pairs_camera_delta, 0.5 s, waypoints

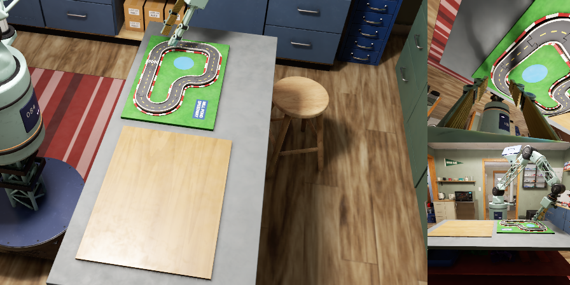R -173 -429 1982, -49 72 49, 43 69 -59, 66. Camera 1262, 5 -67 -74

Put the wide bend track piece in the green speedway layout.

position x=+36 y=-60 z=-45 rotation rx=-0.1 ry=-0.1 rz=+0.0
